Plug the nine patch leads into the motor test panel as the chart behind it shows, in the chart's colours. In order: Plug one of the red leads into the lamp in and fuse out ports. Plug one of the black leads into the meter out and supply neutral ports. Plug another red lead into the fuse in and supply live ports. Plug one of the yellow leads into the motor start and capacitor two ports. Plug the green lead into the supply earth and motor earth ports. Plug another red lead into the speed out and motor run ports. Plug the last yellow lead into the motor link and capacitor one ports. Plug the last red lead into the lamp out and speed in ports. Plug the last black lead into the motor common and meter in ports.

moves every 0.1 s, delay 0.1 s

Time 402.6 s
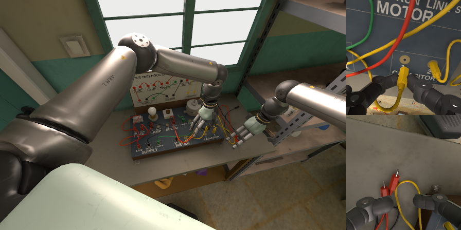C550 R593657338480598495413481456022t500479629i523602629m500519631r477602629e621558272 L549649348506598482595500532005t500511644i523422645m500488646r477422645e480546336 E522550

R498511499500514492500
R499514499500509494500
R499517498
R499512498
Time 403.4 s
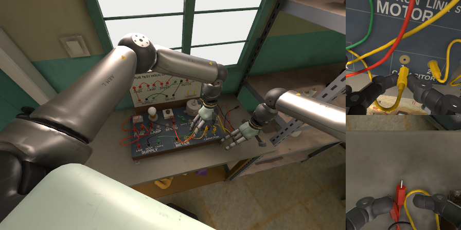C550 R593665338490599497405489471022t500479629i523602629m500519631r477602629e619563274 L549649348506598482595500532005t500511644i523422645m500488646r477422645e480546336 E522550

R497506498500507500500 L500505500497500505500
R498509499500506500500 L501507500496500506500
R500510499 L502505500496500506500
R499509499 L501502499
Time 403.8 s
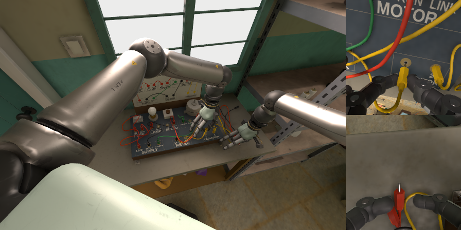C550 R593669337490599498403489478022t500479629i523602629m500519631r477602629e618565274 L549651349499597477594508532005t500511644i523422645m500488646r477422645e487548334 E522550

R499507499
hold
hold
hold
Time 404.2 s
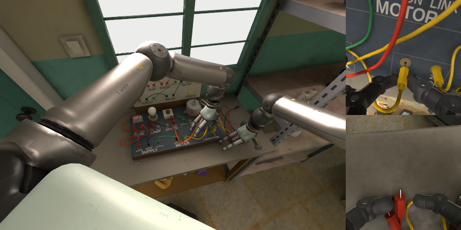C550 R593671337490599498403489478022t500479629i523602629m500519631r477602629e618567274 L549652348497597476594511532005t500511644i523422645m500488646r477422645e491549332 E522550

R499499499
hold
hold
R499501499 L498502499
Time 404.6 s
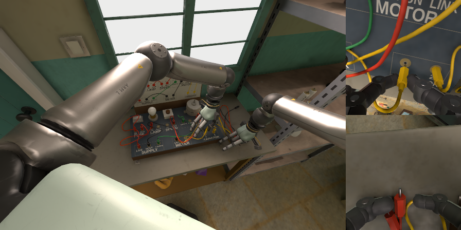C550 R593671337490599498403489478022t500479629i523602629m500519631r477602629e618567274 L549652349497597476594511532005t500511644i523422645m500488646r477422645e490549332 E522550

R500502499t500502500m500498499 L498505499
R500502499t500505500m500494499 L499507499
L499507499
Rt500504500m500495500 L498507499
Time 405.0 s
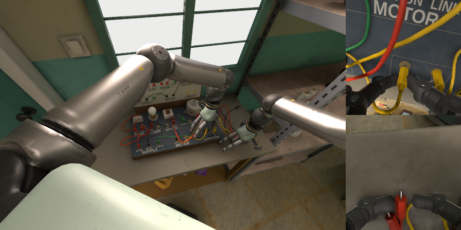C550 R593672337490599498403489478016t500482629i523602629m500516630r477602629e617568274 L550654349497597476594511532005t500511644i523422645m500488646r477422645e491550332 E522550

Rt500503500m500495500 L498508499
Rt500503500m500495500 L498509499
Rt500499500m500499500 L498510499
Rt500501498i500499501m500497498r500499501 L498512498
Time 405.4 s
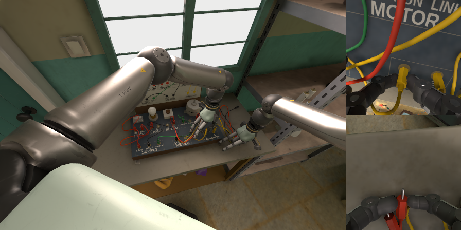C550 R593672338490599498403489478009t500484630i523602629m500512631r477602629e617568275 L550655349497597476594510532005t500511643i523422645m500488646r477422645e492551332 E522550

Rt500502498i500495504m500496497r500494505 L498513498
Ri500494505 L498512498
Rt500504499i500494505m500495498r500494505
Ri500494505r500494505
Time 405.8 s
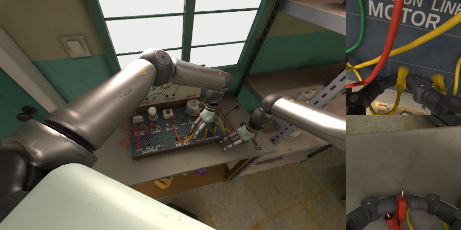C550 R593672338490599498403489478009t500484629i523598633m500511630r477598633e617568275 L550657349497597476594510532005t500510643i523422645m500487645r477422645e492553332 E522550

Ri500494505r500493505
Rr500495503
Ri500499501m500495498r500498501
R503498501r500497502
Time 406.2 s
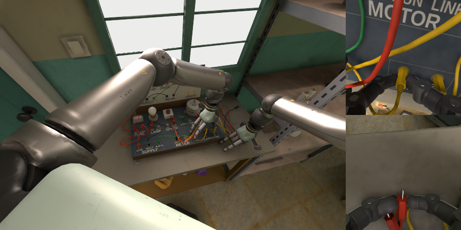C550 R593672338490599498403489478008t500485629i523592638m500511630r477591638e617568275 L550657349497597476594510532005t500510643i523422645m500487645r477422645e492553332 E522550

R507497502r500495503
R511498502
R512499503
R513499503
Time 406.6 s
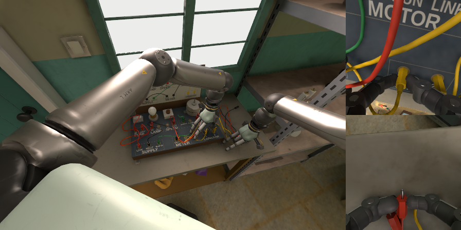C550 R597672339490599498403489478008t500485629i523593638m500511631r477587641e618568275 L550657349497597476594510532005t500510643i523422645m500487645r477422645e493553332 E522550

R512498503
R510496502
R507492501
R504488499
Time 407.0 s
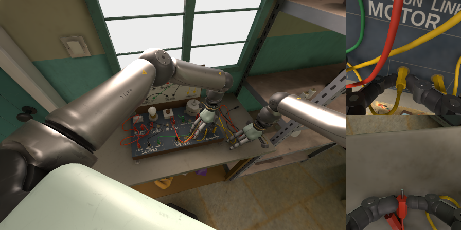C550 R602671340490599498403489478008t500485629i523593638m500511631r477586641e618567275 L550657349497597476594510532005t500510643i523422645m500487645r477422645e492553332 E522550

R501485498e503489500
R499490498
R499496500r500498501
Ri500501499m500496498r500500499
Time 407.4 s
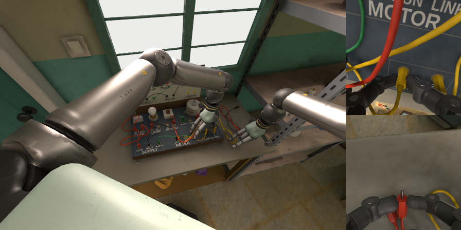C550 R602666339490599498403489478008t500485629i523593638m500511631r477586641e620563274 L550657349497597476594510532005t500510643i523422645m500487645r477422645e492553332 E522550

Rr500502499
Ri500502498
Rr500503499
R499500501
R500500502
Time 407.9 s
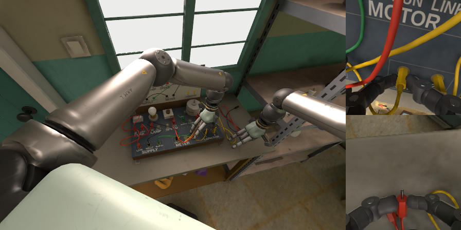C550 R602666339490599498403489478008t500485629i523590639m500511631r477588640e619563274 L550657349497597476594510532005t500510643i523422645m500487645r477422645e492553332 E522550

hold
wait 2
L498505499t500487494m500522490
L498502499t500499500m500501500
L498501498t500501500m500501500
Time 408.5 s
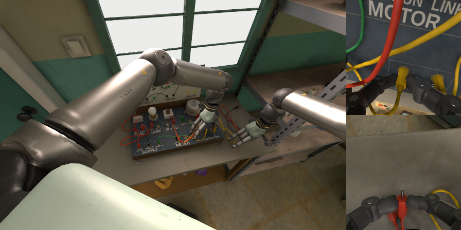C550 R603667340490599498403489478008t500485629i523590639m500511631r477589640e619564274 L550657349497597476594510532005t500510643i523422645m500487645r477422645e492553332 E522550

Lm500501500
Lt500501500m500501500
L497499498m500500499
L497490498t500504500m500497500
